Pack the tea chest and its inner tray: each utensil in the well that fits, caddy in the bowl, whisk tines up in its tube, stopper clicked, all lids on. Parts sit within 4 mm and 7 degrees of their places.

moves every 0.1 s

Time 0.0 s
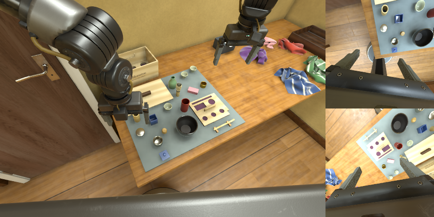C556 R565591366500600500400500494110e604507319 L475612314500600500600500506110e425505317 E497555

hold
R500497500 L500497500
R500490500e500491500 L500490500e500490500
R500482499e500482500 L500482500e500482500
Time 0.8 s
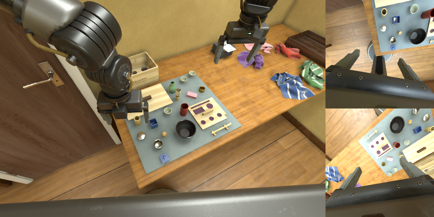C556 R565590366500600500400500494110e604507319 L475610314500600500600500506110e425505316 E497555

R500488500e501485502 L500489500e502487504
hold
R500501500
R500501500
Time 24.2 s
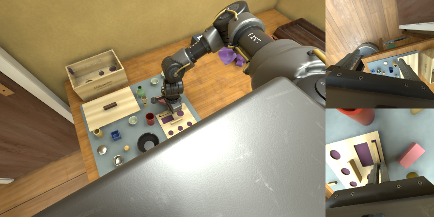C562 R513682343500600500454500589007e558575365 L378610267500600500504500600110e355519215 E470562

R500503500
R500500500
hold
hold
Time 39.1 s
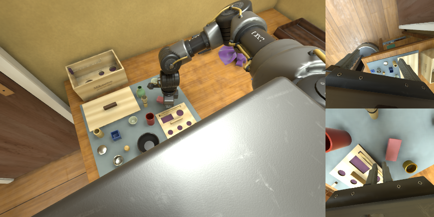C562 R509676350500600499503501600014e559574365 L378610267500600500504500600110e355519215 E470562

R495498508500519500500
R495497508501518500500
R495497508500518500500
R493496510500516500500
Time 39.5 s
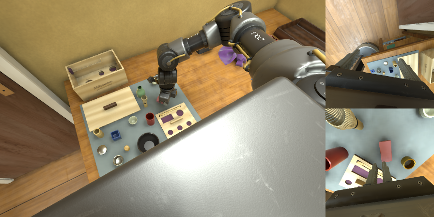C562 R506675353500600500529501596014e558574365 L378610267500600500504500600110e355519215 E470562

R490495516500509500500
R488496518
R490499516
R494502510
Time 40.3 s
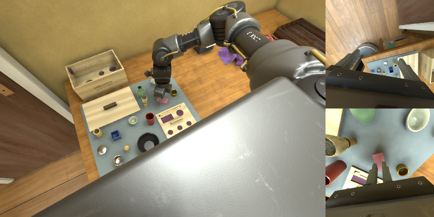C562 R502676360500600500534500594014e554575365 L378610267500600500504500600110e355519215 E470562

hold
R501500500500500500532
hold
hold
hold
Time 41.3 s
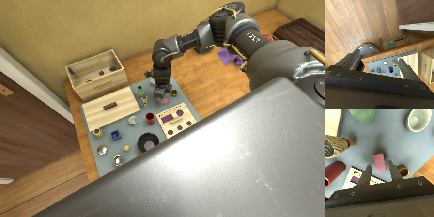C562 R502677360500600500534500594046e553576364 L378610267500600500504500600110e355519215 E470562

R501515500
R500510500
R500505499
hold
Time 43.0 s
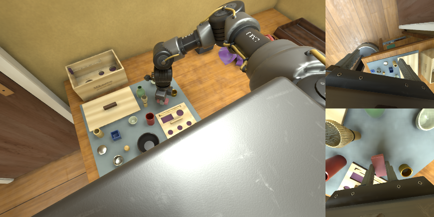C562 R503677357500600500526500597030e554574365 L378610267500600500504500600110e355519215 E470562

R505495483500481500500
R504496482500481500500
R504496482500481500500
R505495482500480500500
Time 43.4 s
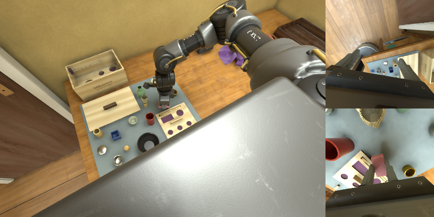C562 R505675348500600500495500600030e554573365 L378610267500600500504500600110e355519215 E470562

R505496483500480500500
R504496483500481500500
R504496482499481499500
R505496480499482499500
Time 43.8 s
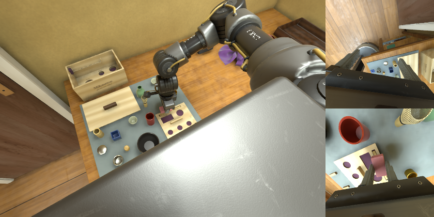C562 R506673341500600500467500594030e553572365 L378610267500600500504500600110e355519215 E470562

R506497478500485500500
R505499478500492500500
R504503482500497500500
R503508490
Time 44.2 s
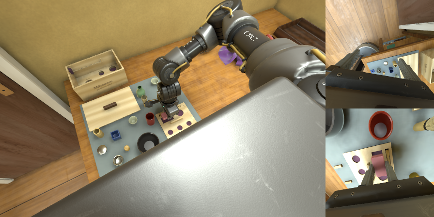C562 R509673333500600500454500589030e551574365 L378610267500600500504500600110e355519215 E470562

R502512496
R500511499
R500508500
R500505500
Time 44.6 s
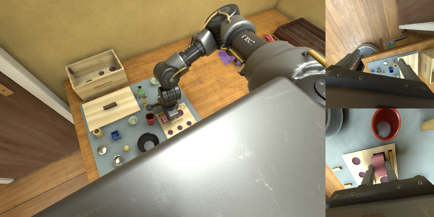C562 R509677332500600500454500589030e551577364 L378610267500600500504500600110e355519215 E470562

R500503500
R500501500
hold
hold
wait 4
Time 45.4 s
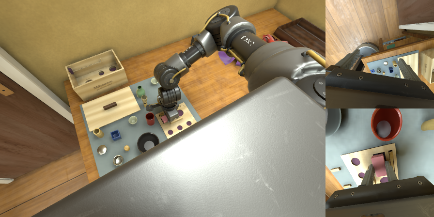C562 R509678332500600500454500589030e551578364 L378610267500600500504500600110e355519215 E470562

R500501502
R499502503
hold
R500501501
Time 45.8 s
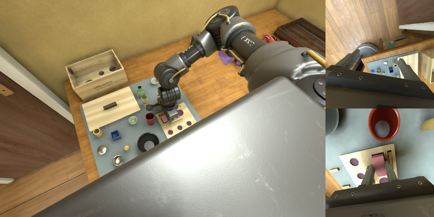C562 R509678333500600500454500589030e552578364 L378610267500600500504500600110e355519215 E470562

hold
R500500500
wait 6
R500500500500501500500
R500502500
R500504500
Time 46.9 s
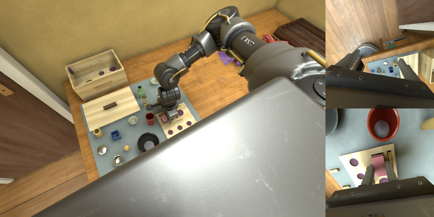C562 R509679333500600500455500589030e552578364 L378610267500600500504500600110e355519215 E470562

R500505500
R500506500
R500505500
hold
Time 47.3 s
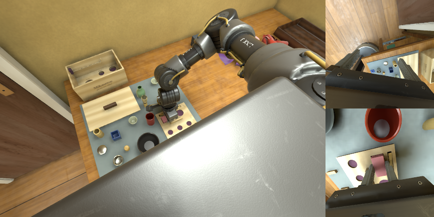C562 R509681333500600500455500589030e552580363 L378610267500600500504500600110e355519215 E470562

hold
R501500500500500500510
R501500500500500500508
hold
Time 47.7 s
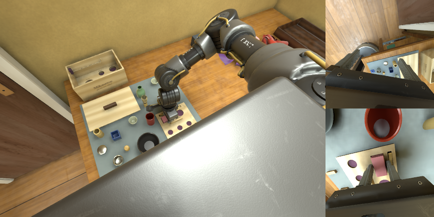C562 R509681333500600500455500589038e552580363 L378610267500600500504500600110e355519215 E470562

hold
R500499499
R500491500e497491502
R500484502
R502482508500501500500
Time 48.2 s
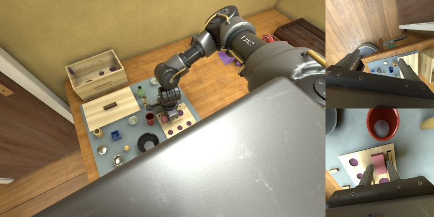C562 R509678333500600500455500589038e551577364 L378610267500600500504500600110e355519215 E470562

R504485516500503500500
R505490522500509500500
R507495525500515500500
R507497525500518500500
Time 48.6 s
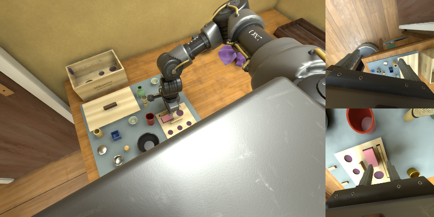C562 R511674341500600500466500594038e557572365 L378610267500600500504500600110e355519215 E470562

R506497525500519500500
R506498524500519500500
R507498524500518500500
R506499525500518500500
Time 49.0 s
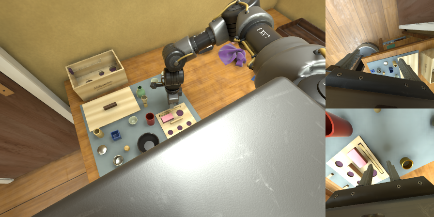C562 R513673350500600500489500599038e563571366 L378610267500600500504500600110e355519215 E470562

R506499526500519500500
R507499526500518500500
R507499526501517500500
R507499528501511500500
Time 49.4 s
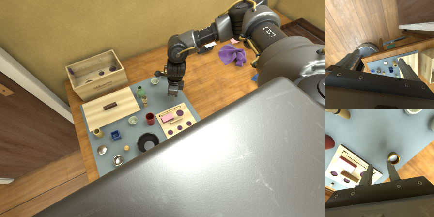C562 R516672361500600499515501599038e567570365 L378610267500600500504500600110e355519215 E470562

R507499527500505500500
R506501522
R504504515
R502507507
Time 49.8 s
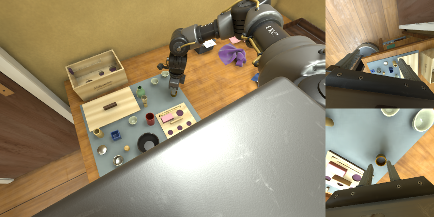C562 R518673371500600499523501597038e568569365 L378610267500600500504500600110e355519215 E470562

R501507502
hold
R500501500
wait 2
R500500500500500500511
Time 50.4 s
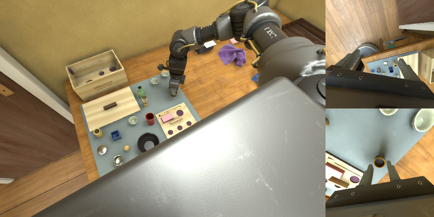C562 R518675372500600500523500597038e568570365 L378610267500600500504500600110e355519215 E470562

hold
hold
hold
hold
hold
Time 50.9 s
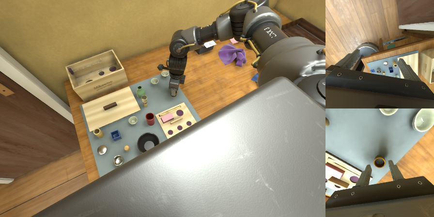C562 R518675372500600500523500597049e568570365 L378610267500600500504500600110e355519215 E470562

R500503500
R500508500
R500512500
R500514500
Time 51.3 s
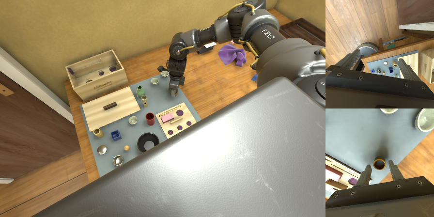C562 R518678372500600500523500597049e567572365 L378610267500600500504500600110e355519215 E470562

R500513500
R499509500
hold
R500501500
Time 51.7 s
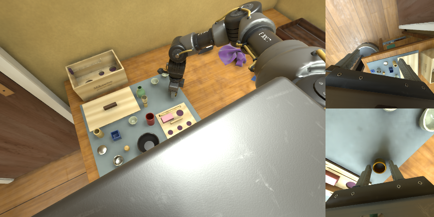C562 R518682372500600500523500597049e566575364 L378610267500600500504500600110e355519215 E470562

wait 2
R500500500500500500460
R500500499500500500460
R500500499500500500460
R500500500500500500460
R500500500500500500465
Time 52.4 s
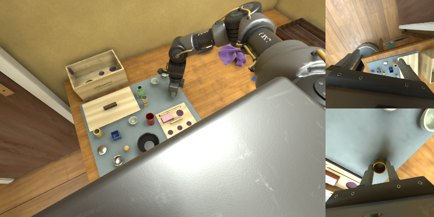C562 R518682372500600500523500597035e566575364 L378610267500600500504500600110e355519215 E470562

hold
R501496499
R501490498e503491502
R502486490500502500500e507489502
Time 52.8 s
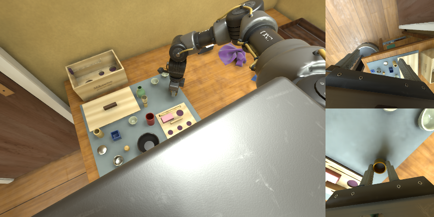C562 R518679371500600500523500597035e567573364 L378610267500600500504500600110e355519215 E470562

R505487475500504500500e512494500
R509488462500507500500e514496499
R511488454500509500500e515498498
R511488453500510500500
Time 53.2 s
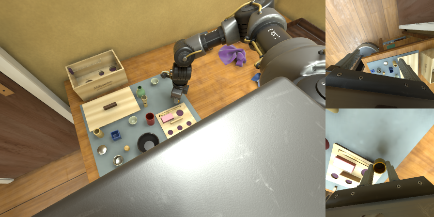C562 R522674355500600501533500594035e572571364 L378610267500600500504500600110e355519215 E470562

R510490457499508500500
R507494466499505500500
R505499475
R503505484
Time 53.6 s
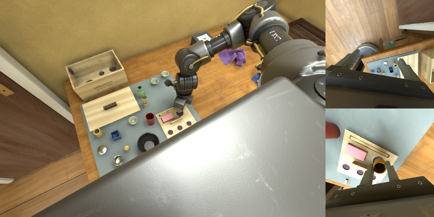C562 R525672342500600500539500592035e575573364 L378610267500600500504500600110e355519215 E470562

R502510492
R501512498
R500510500
R500507500
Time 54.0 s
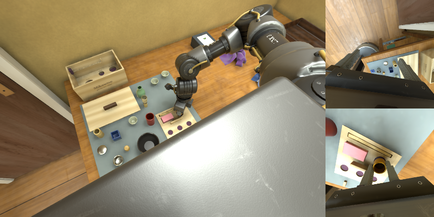C562 R525677341500600500539500592035e574576363 L378610267500600500504500600110e355519215 E470562

R500504500
R500502500
hold
hold
hold
R500500500
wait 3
R500501500
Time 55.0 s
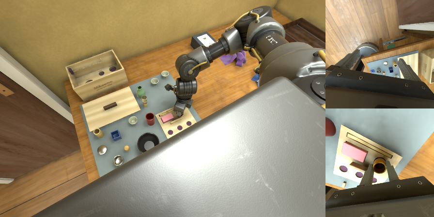C562 R525677341500600500539500592035e574577363 L378610267500600500504500600110e355519215 E470562

R501502500
R501504499
R501505499
R500506500
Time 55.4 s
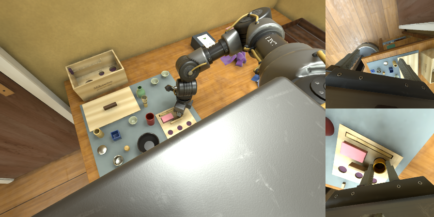C562 R526679341500600500539500592035e574578362 L378610267500600500504500600110e355519215 E470562

R500506500
R500504500
hold
hold
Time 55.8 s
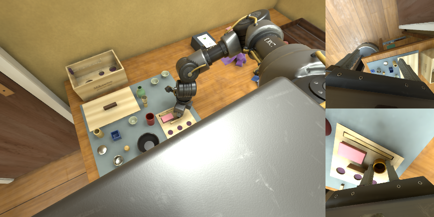C562 R526681341500600500539500592035e574579362 L378610267500600500504500600110e355519215 E470562

R500500500500500500511
hold
hold
hold
R500499500
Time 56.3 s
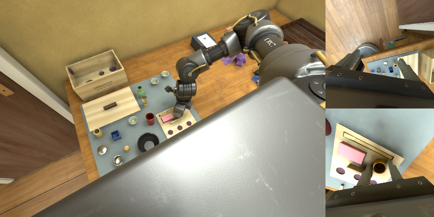C562 R526681341500600500539500592046e574579362 L378610267500600500504500600110e355519215 E470562

R500492500
R499483500
R492477498
R483475496
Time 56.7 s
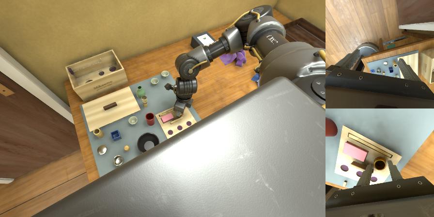C562 R524675341500600500539500592046e573576363 L378610267500600500504500600110e355519215 E470562

R470476494e465485509
R459478492
R453481490
R450484489
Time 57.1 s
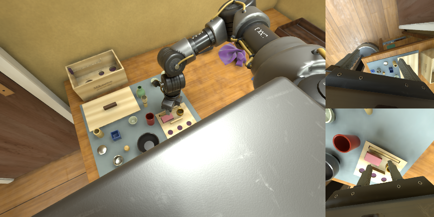C562 R509665338500600500539500592046e557570366 L378610267500600500504500600110e355519215 E470562

R450489489
R449493489e442487495
R449497490e442487491
R450501490
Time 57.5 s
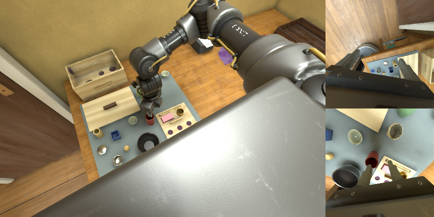C562 R488662333500600500539500592046e533566363 L378610267500600500504500600110e355519215 E470562

R453506490
R457510491
R465512493
R472514494
